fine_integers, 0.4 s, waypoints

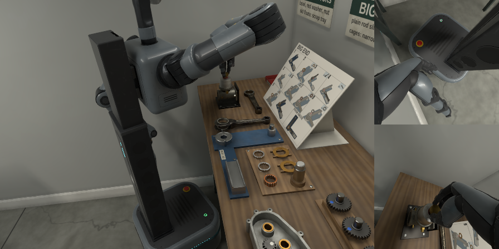R 388 -12 1024, -1 0 -100, 77 64 -1, 21, tips 16 28 123, 25 66 124, 6 66 124, -13 41 62. L -62 238 469, -75 -5 -66, -62 42 67, 96, tips 17 13 122, 29 -106 123, 6 -107 125, -18 -107 121. Base. Camera -265 -980 1501, 34 77 -54, 88 -46 -12
38822,-1220,102377,-13242,-28426,61,2127,1641,2801,12280,2524,6567,12370,560,6590,12375,-1324,4057,6155,-6196,23755,46922,12918,-19604,-5235,9600,1688,1263,12196,2906,-10597,12349,560,-10689,12459,-1799,-10703,12099,0,0,0

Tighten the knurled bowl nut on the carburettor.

38942,-1125,102384,-23277,-21122,67,593,1942,5053,11532,2427,5554,12079,560,5553,12033,-1325,4108,5807,-6184,23770,46904,12915,-19604,-5229,9600,1685,1261,12197,2906,-10595,12350,560,-10687,12460,-1799,-10704,12098,0,0,5
